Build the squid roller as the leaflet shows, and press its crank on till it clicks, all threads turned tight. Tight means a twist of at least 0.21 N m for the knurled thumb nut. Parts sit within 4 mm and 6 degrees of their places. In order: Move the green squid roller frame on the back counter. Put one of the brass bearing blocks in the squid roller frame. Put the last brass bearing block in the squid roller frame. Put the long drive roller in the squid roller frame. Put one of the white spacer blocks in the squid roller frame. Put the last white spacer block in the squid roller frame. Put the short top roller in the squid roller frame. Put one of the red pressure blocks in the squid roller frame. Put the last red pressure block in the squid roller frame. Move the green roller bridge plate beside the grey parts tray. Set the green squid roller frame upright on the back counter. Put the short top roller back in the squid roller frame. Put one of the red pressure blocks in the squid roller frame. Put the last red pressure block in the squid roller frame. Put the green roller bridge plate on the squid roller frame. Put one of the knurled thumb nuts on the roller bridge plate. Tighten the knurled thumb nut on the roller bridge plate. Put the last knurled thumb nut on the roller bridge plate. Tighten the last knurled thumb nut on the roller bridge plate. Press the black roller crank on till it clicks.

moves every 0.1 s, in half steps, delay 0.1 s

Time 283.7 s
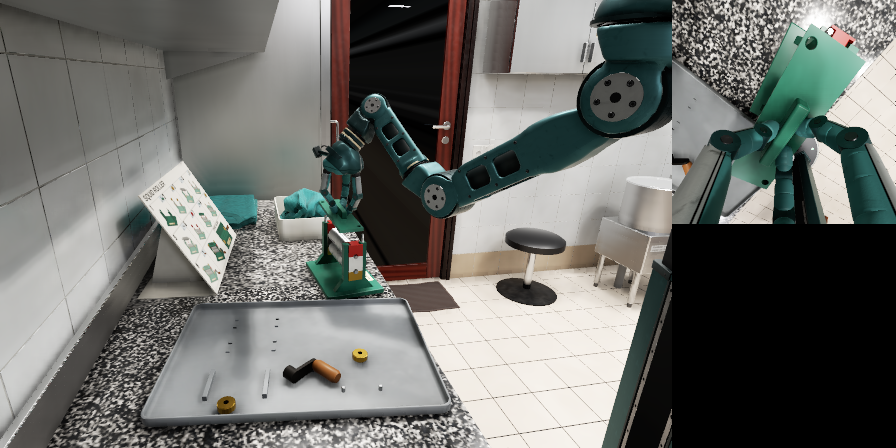C520 R503576494495600506596503528019t500486655i517510652m483510652e556554451

R512520531494498494500
R509510516
R504500504500500500500
hold
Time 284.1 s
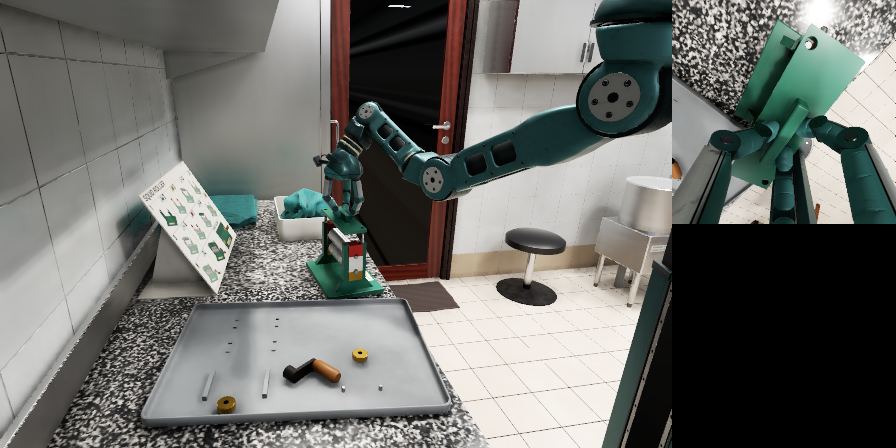C520 R505581502500600500595500530019t500486655i517510652m483510652e557548456

hold
hold
hold
R502492498
hold
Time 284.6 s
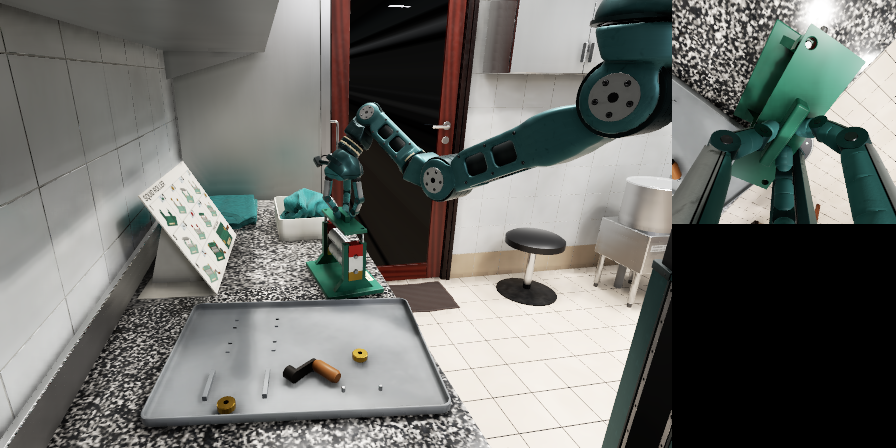C520 R505582502500600501595500530019t500486655i517510652m483510652e557548456

hold
R502494498
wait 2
R504504498498500502500
R506512500496502504500
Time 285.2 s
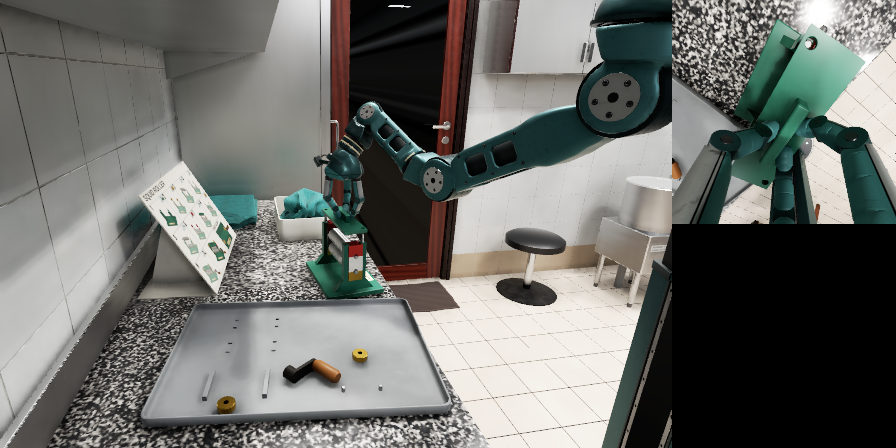C520 R505581502500600501595500530019t500486655i517510652m483510652e557549456

R504518500
R502518500
R500520498
R500520500t500505497i498499500m504498499
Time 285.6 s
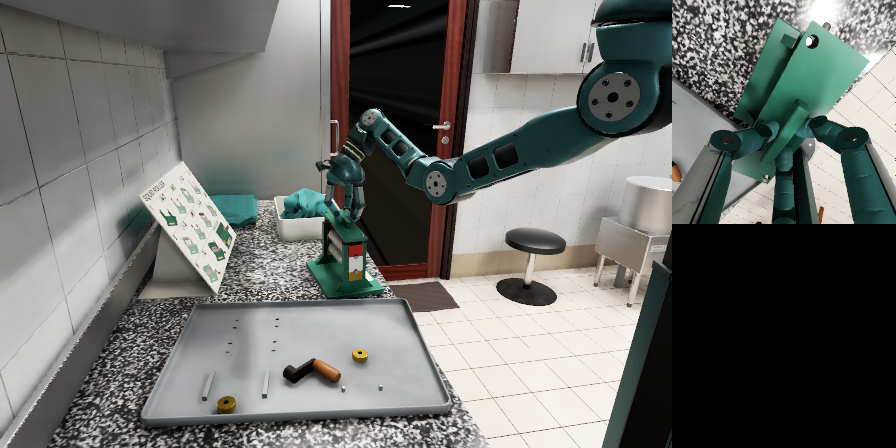C520 R505585502498600499596503529020t500486655i517510652m482510653e558551456

R502510500t500508495i496498500m506497499
R502498500498500500500t500512492i494497500m508496499
Rt500517490i492496499m509495498
Rt500522487i491495498m510494497
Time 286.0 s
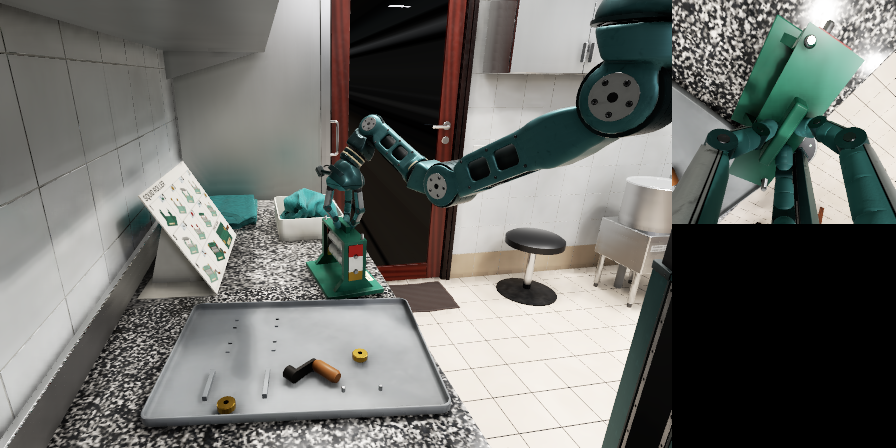C520 R505588502498600498596502529020t500484654i517510654m483510653e559551455

Rt500509492i494497498m506497498
Rt500489495i497498498m504498498
Ri499499498m502499498
Rt500486497i501501497m500500498
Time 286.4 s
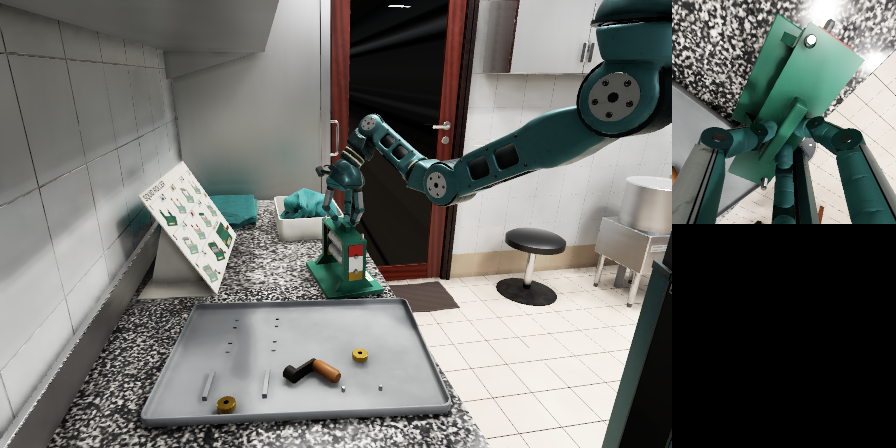C520 R505588502498600498596502529020t500482651i516509654m484509654e559551456

Rt500489502i505503499m496502499
R498506498t500497504i505503501m493504500
Rt500502505i503502502m491505502
Rt500505503i500500502m495503502
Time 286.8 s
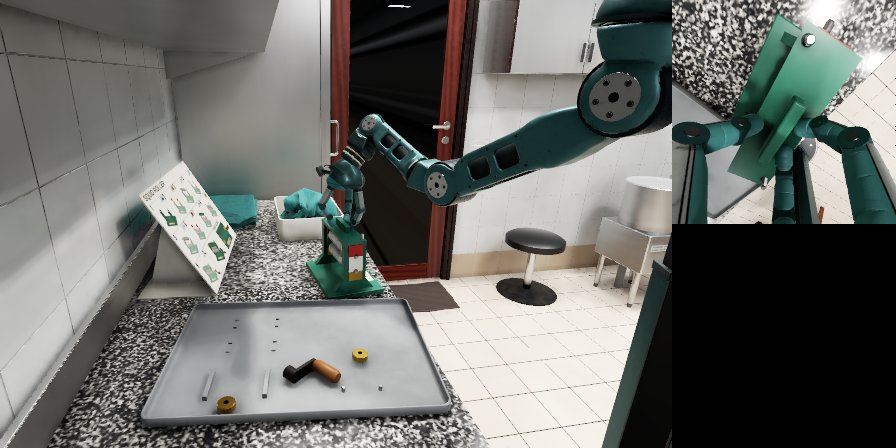C520 R505588502498600498596503529033t500468651i518511652m482510652e559551456

Ri500500501m500500501
Rt500502500m503498500
hold
R500500500m502499500
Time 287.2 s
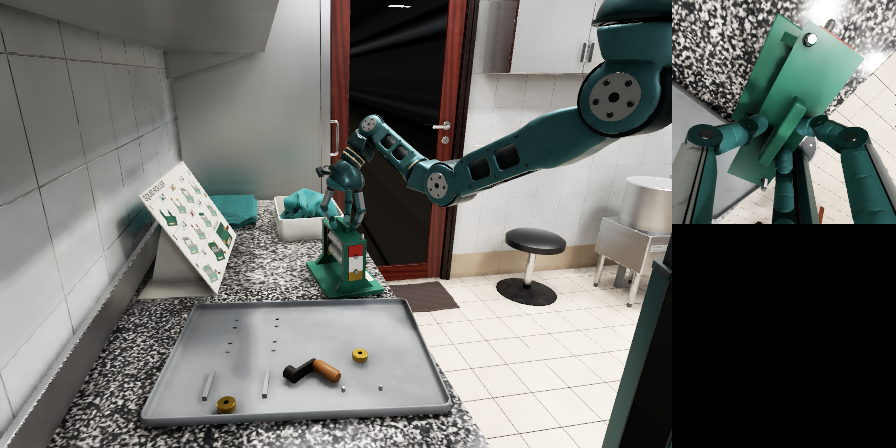C520 R505588502498600498596503529033t500473654i519511654m479512654e559551455

hold
Ri500500499
Ri501500499
hold
R500502500t500501499m500500499
hold
R500500500t500501499m499500499
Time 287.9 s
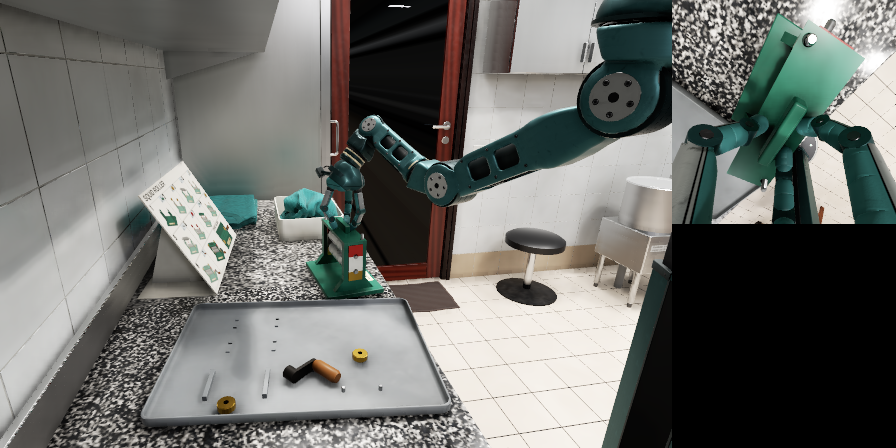C520 R505589502498600498596503529031t500474653i519511653m480511653e559551455

Ri501501500
Ri502501500
R498492500i501501500
R496480498502500500500
R489474491504498502500
R479476481504498506500
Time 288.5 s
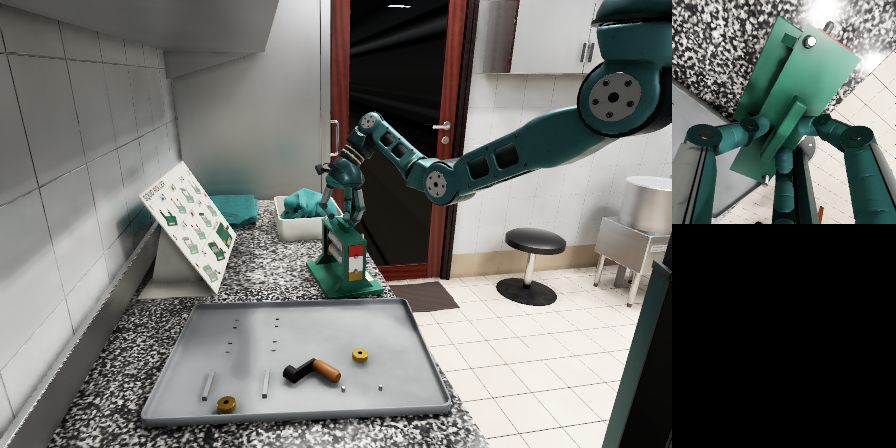C520 R505586501498600499596502529032t500474652i521512653m480512653e558551456

R462486468506498508500i499499500
R439498451509496512500i497498499m503498499
R412510428509494516500i493496497m509495497
R387522402509492520500i486492494m516491495
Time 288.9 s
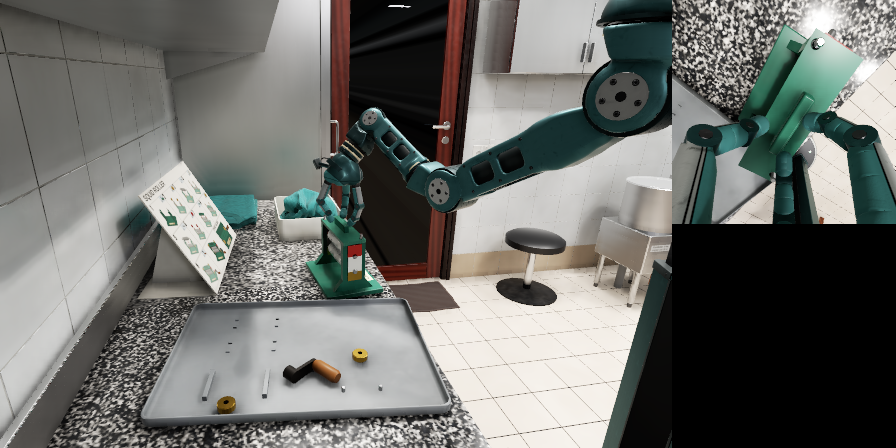C520 R503584499495600504595504530042t500474652i526515655m473516654e557554452

R373538378507490520500i484491493
R377546374507490518500
R395552373499488514500m505497498
R419556376493486510500
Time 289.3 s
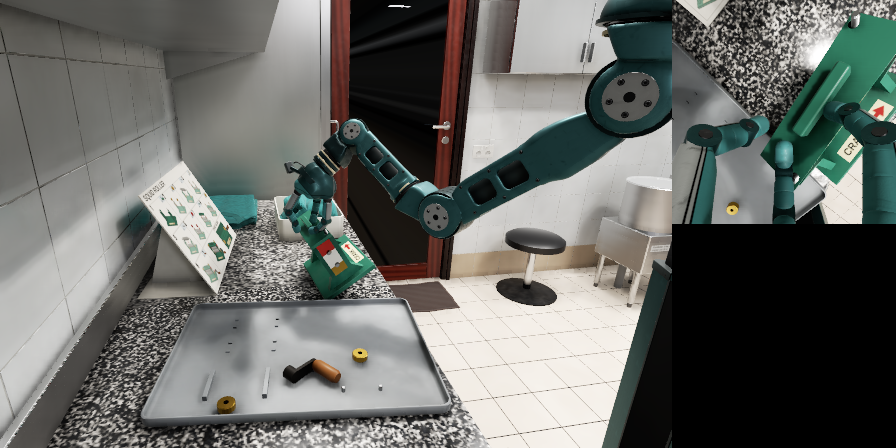C520 R480585478480597516593513535043t500474652i547527656m491505648e552562439

R438558383488486507500m499501500
R444548393490490505500
R458534390490492503500
R464518380492492502500i483490493
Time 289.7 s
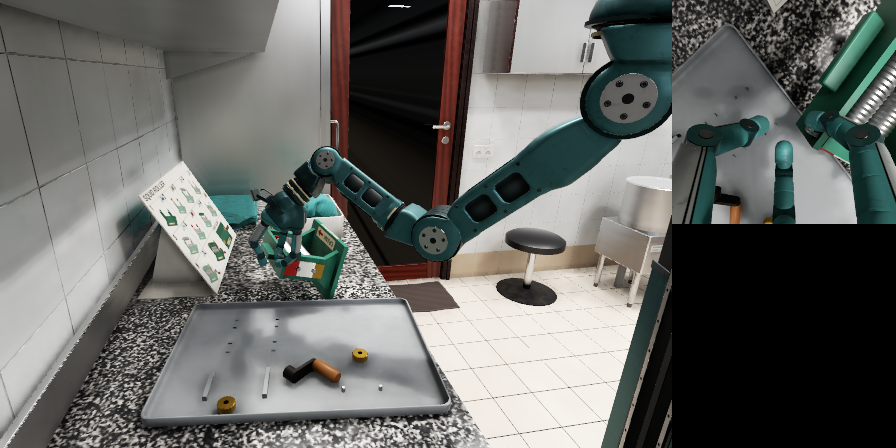C520 R464596455476596510589518543028t500474652i525515654m489506649e548568426

R464520378496492500500
R458530382496490498500
R458536388494490494500
R462536390493490488500
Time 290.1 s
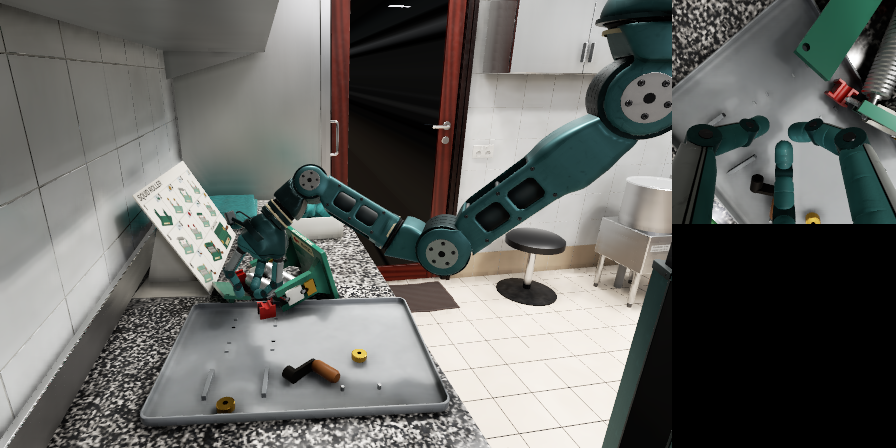C520 R458600432475597506586519547018t500474652i512507648m489506649e545569415

R472528387495490486500
R482524387497490484500
R489522396497492484500
R493520412499492484500
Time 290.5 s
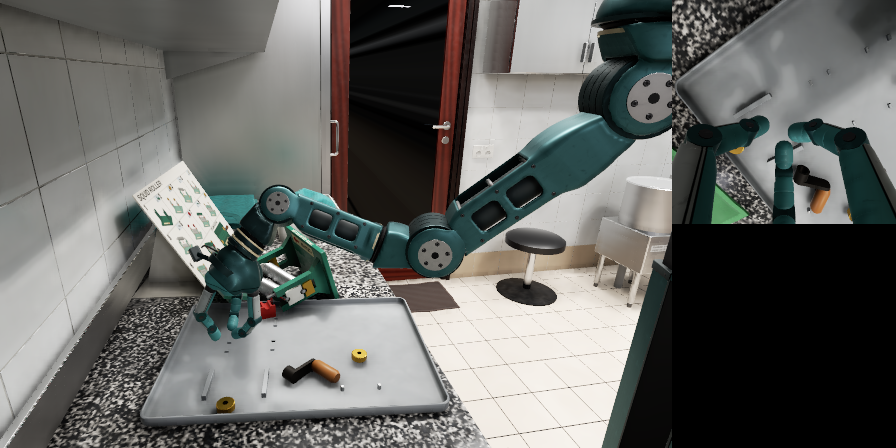C520 R451607405487599501584511554018t500474652i512507648m489506649e538565405

R496516430499494486500
R499510442499494488500
R503508450499496490500
R506506456500496494500
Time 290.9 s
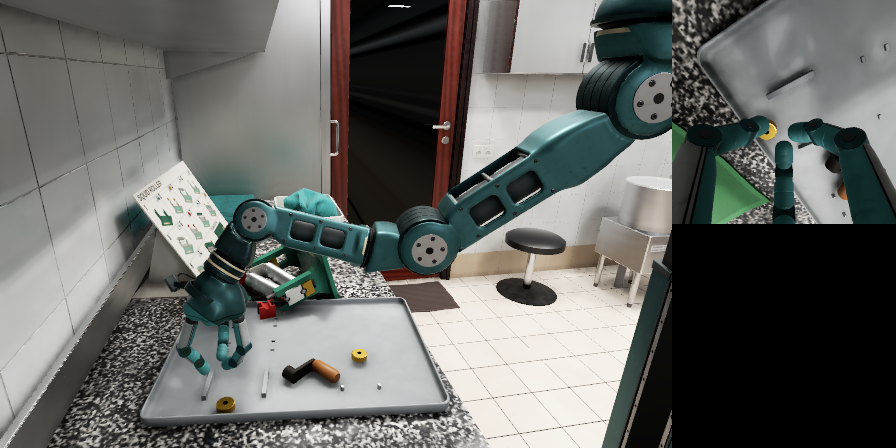C520 R450611390497600500582502557018t500474652i512507648m489506649e533560398

R502504470500496496500
R499502488
R500502498
hold
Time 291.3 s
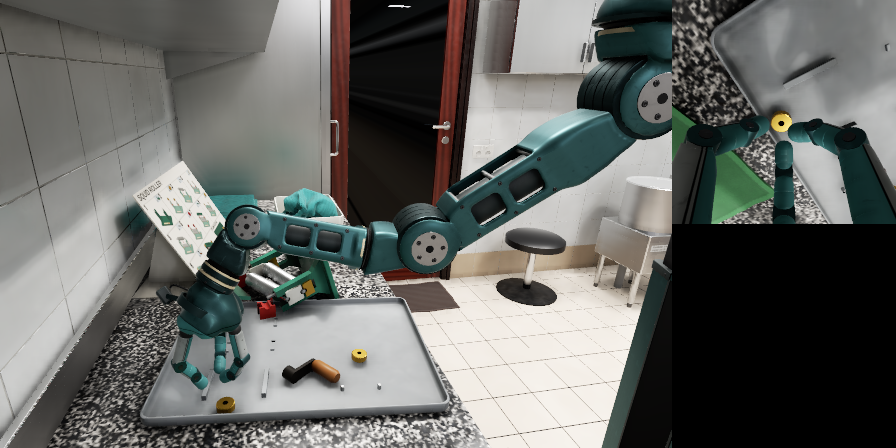C520 R451611384500600500581500559018t500474652i512507648m489506649e531558395

hold
Rt500502500i500500502m485508503
Ri502501504m485509504
Ri503502504m485509503
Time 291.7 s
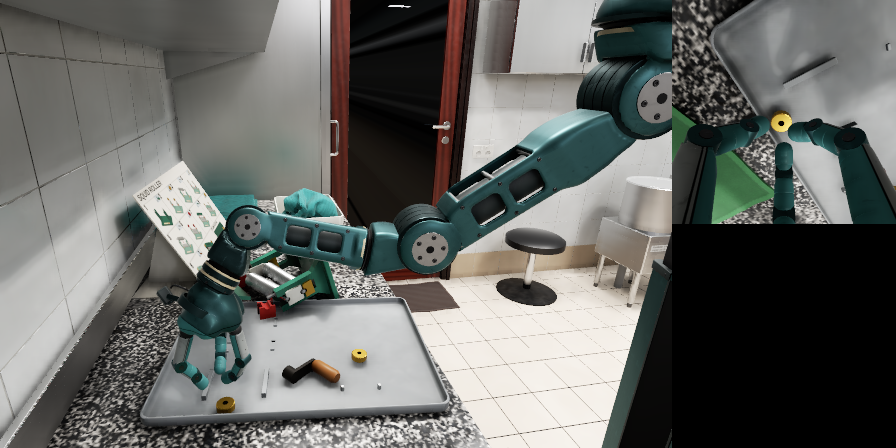C520 R451612384500600500581500559022t500475652i512507649m483510650e531558395

hold
hold
Rm498501500
hold
hold
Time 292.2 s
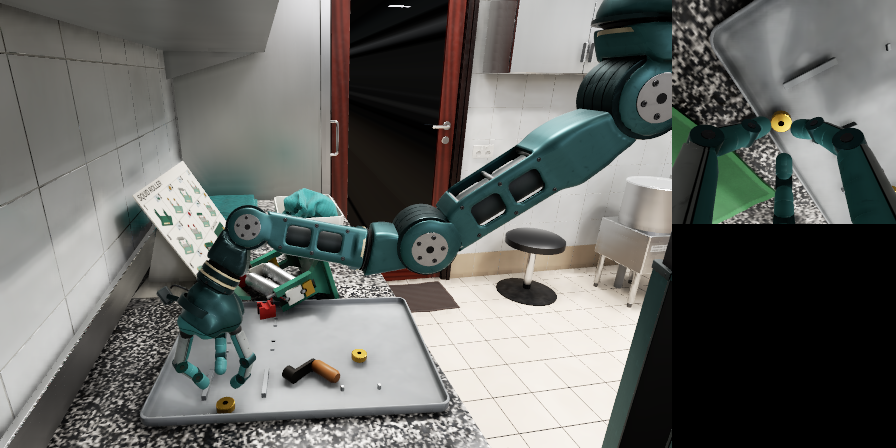C520 R451612384500600500581500559032t500476652i515508653m472516652e531558395

hold
R502522500
R504544498
R506552498
R502544500
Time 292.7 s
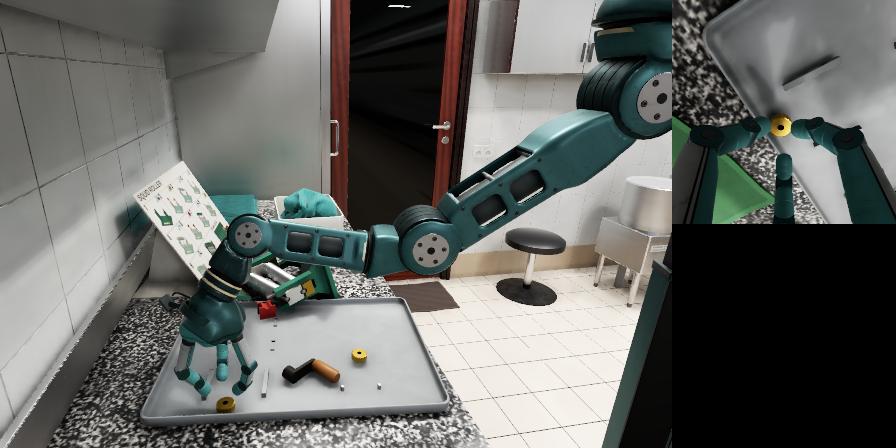C520 R451616384500600500581500559032t500476652i515508653m472516652e532559395

R500534500500502500500
R500522500
R500512500500500500500
hold
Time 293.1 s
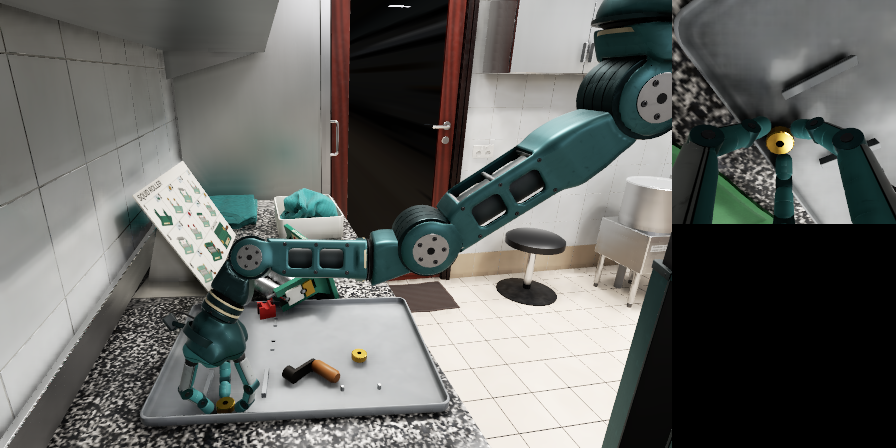C520 R452624384500600500581500558032t500476652i515508653m472516652e532559395

hold
hold
Rt500506500i496498500m505497500
hold
Rm504498500
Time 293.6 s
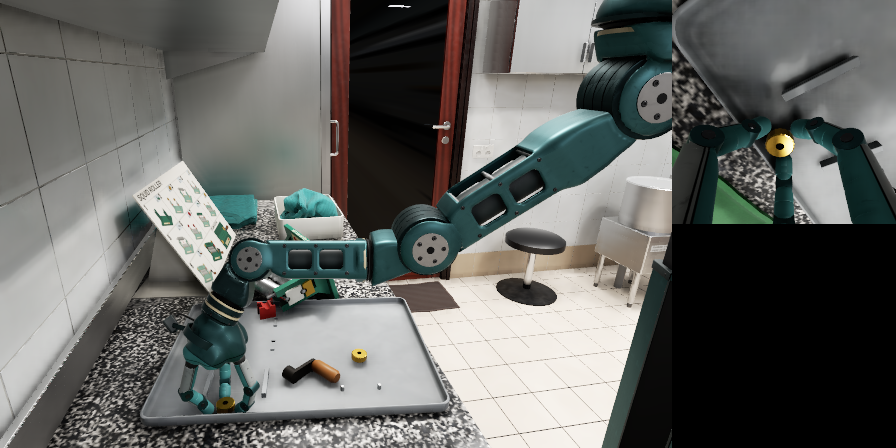C520 R452625384500600500581500558031t500477652i514508653m472516652e531558395

Rt500503500i497498500m503498500
Rt500505499i496498499m505497500
Rt500506499i494497498m506496499
Rt500507498i493496497m508495498
Rt500507497i493496496m509495497
Rt500508496i492495495m510494496
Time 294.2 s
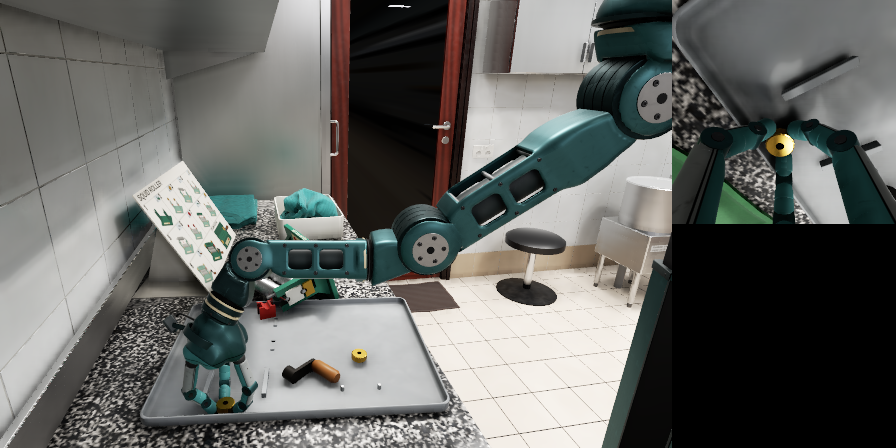C520 R452624384500600500581500558024t500482653i511507653m475515653e531558395

hold
hold
R502482500500498500500
R502464502500496502500
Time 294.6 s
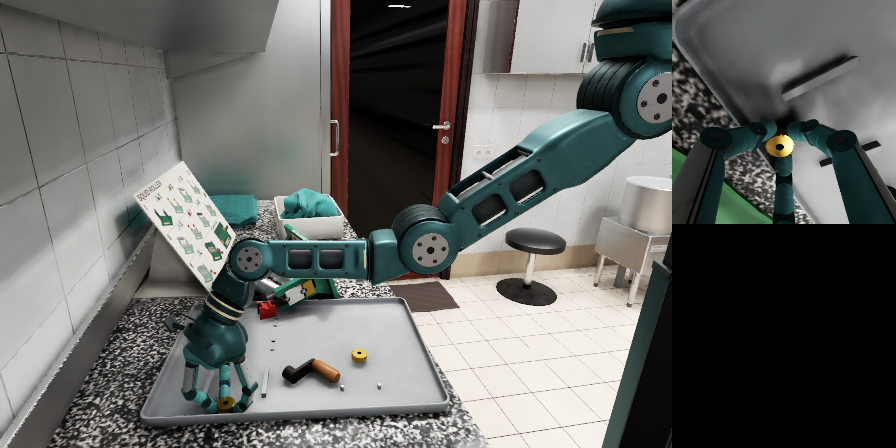C520 R452624384500600500581500558023t500482653i511506653m475515653e531558395

R504456504500494504500
R512460505500492506500
R520468507501488510500
R529476511501482512500
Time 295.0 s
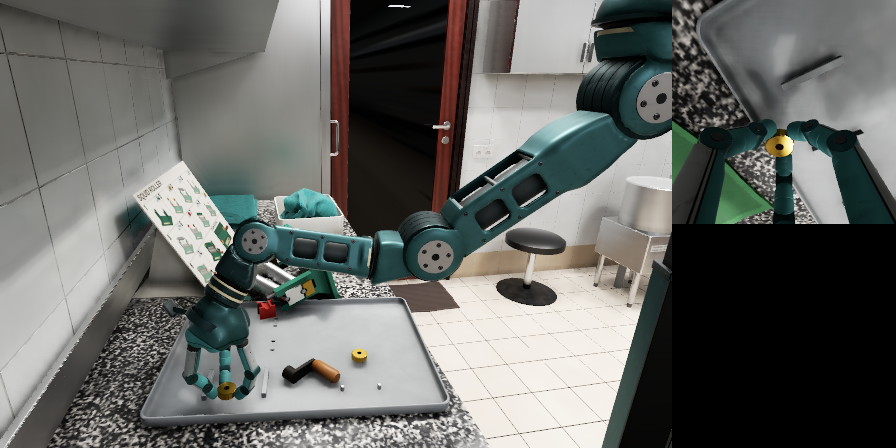C520 R453616385497600500578502562023t500482653i511506653m475515653e535562395

R539482512503478516500
R545488512503476518500
R551494509503474520500
R553496509505474522500
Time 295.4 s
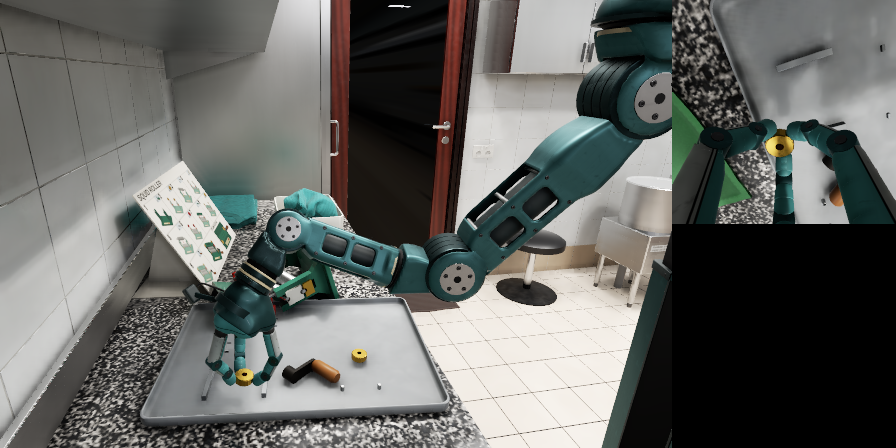C520 R459613387487599501569509572023t500482653i511506653m475515653e545572397

R556500505505474524500
R558500501505474524500
R560498499505476524500
R562496497505476524500
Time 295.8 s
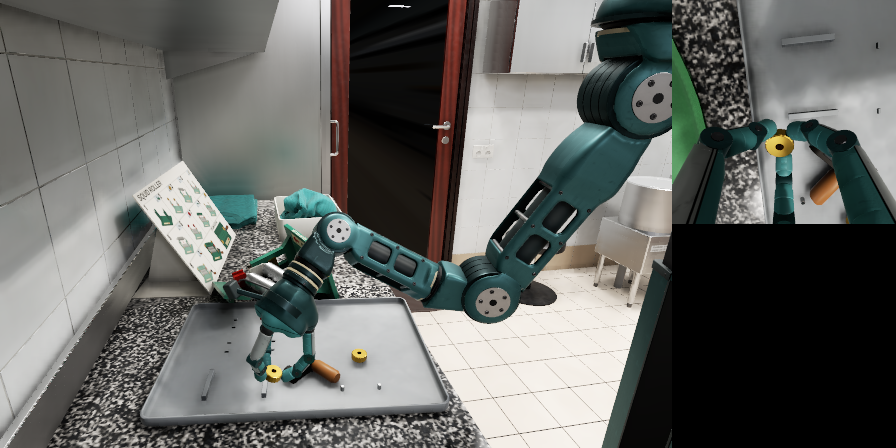C520 R472612388468595500549517586023t500482653i511506653m475515653e561583398

R564496493505476526500
R564496491505476528500
R563496489505478528500
R563496487505480526500
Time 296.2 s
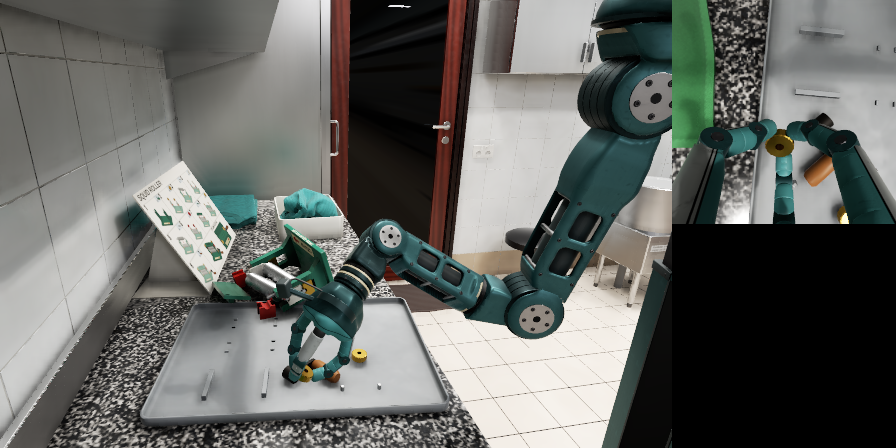C520 R485611387450586496529521594023t500482653i511506653m475515653e580590397

R565496485505480528500
R565496483505480528500
R559494483505484526500
R551490483505488524500
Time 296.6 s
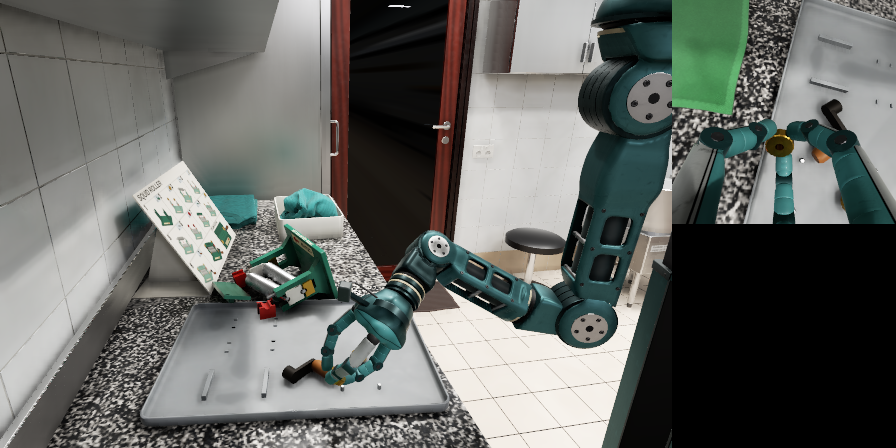C520 R499609383434574491510521597023t500482653i510506652m475515653e601592395

R543488486503490520500
R534488490503492516500
R518494495
R506498498
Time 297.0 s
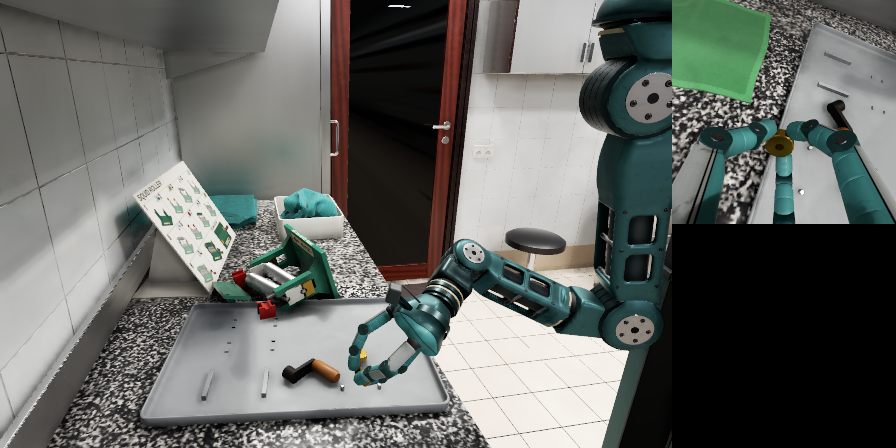C520 R508607380424564487500519598023t500482653i510506652m475515653e615590392

R500500500500500500500
hold
R500500500
hold
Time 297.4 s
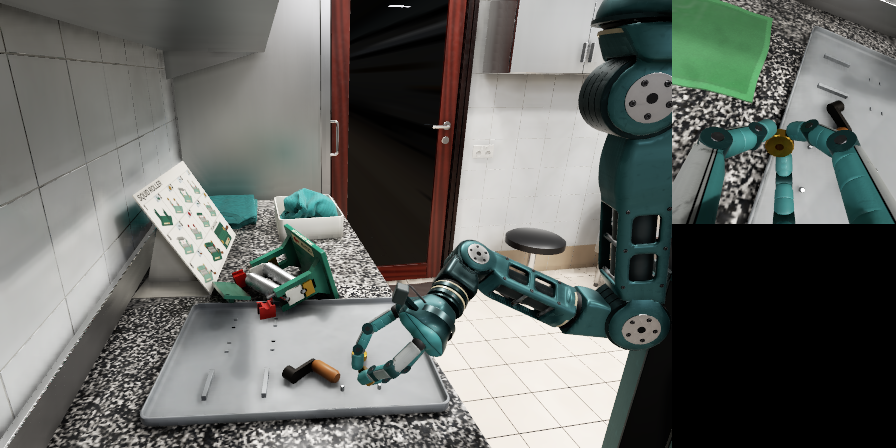C520 R509606380423563487499518598023t500482653i510506652m475515653e616590392

R500492500e500494500
R500480500e500480500
R500466500e500466500
R500454500e498460500
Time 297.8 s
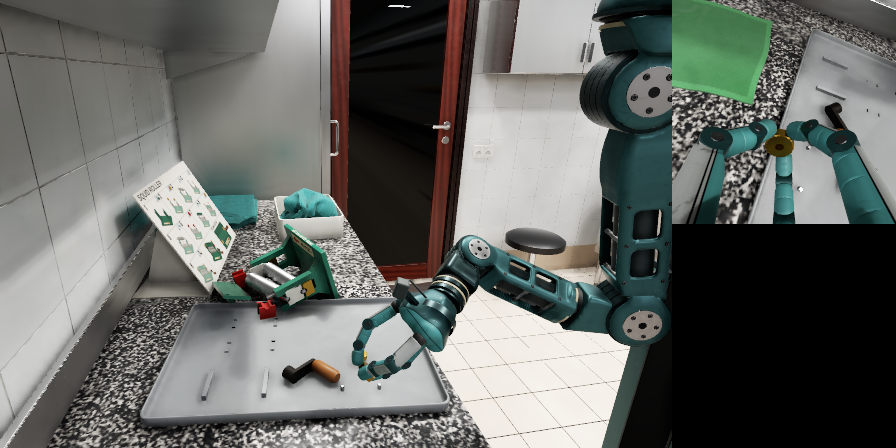C520 R509603380423563487499518598023t500482653i510506652m475515653e616588392

R500448500e496458500
R500450500e498458500
R500456500e500458500
R500458500e500458500
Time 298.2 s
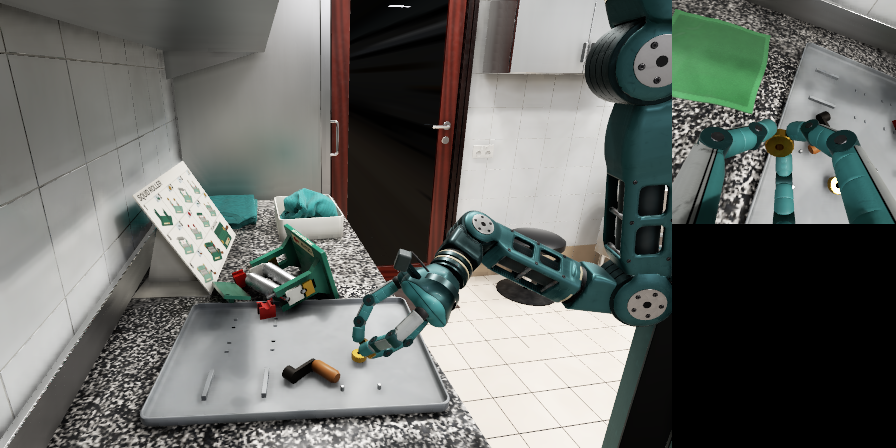C520 R509592380423563487499518598023t500482653i510506652m475515653e616579392

R500458500e500458500
R500460500e500458500
R500460500e500458500
R500458500e500458500
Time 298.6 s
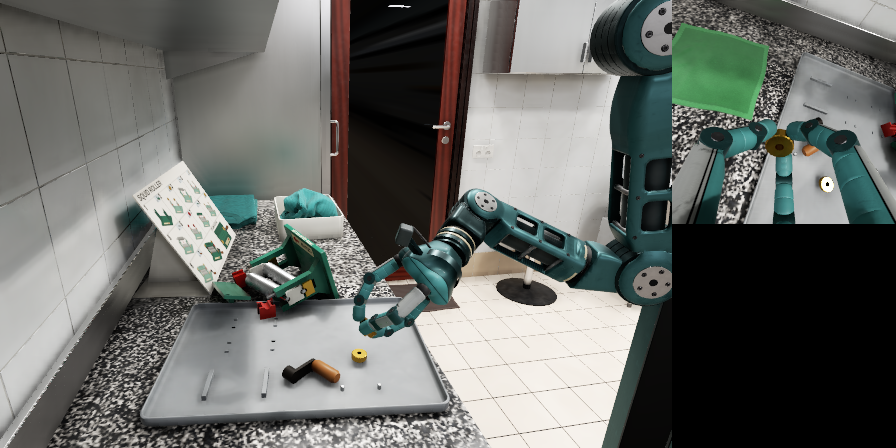C520 R509583380423563487499518598023t500482653i510506652m475515653e615570392

R500458500e500458500
R500462500e502458500
R500472500e504458498
R500484500e504472498
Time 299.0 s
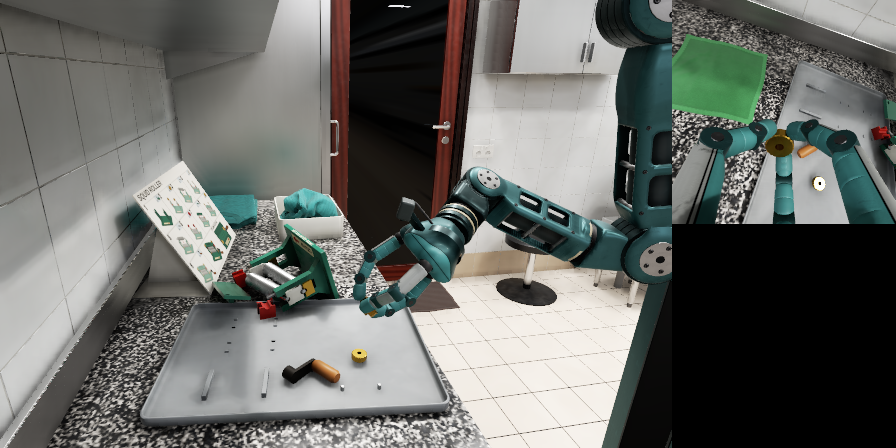C520 R509575380423563487498518598023t500482653i510506652m475515653e616561392

hold
hold
hold
hold
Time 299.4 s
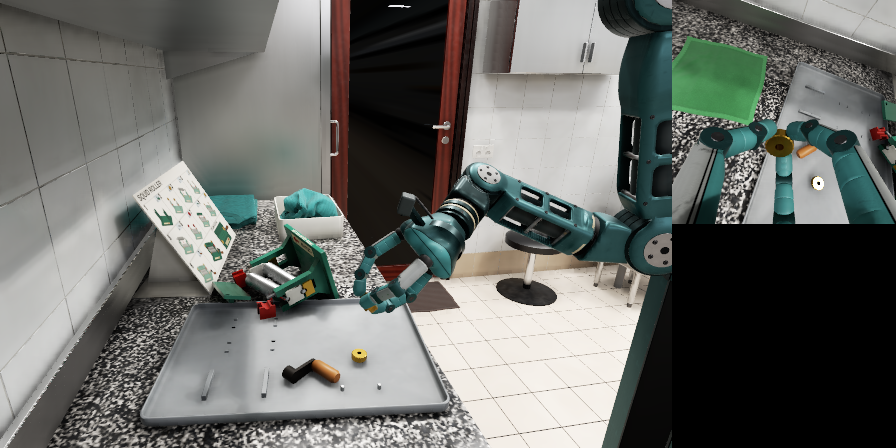C520 R509574380423563487499518598023t500482653i510506652m475515653e616557392

B499500500
B490500500
B478500500
B472500500
B479500500
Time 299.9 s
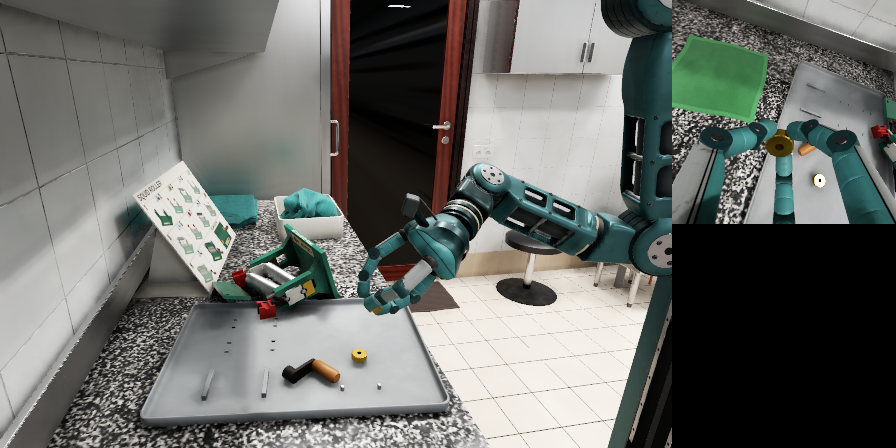C520 R512574379423563487499518598023t500482653i510506652m475515653e620557391

B491500498
B499500492
B502500481
R486506505 B502500469
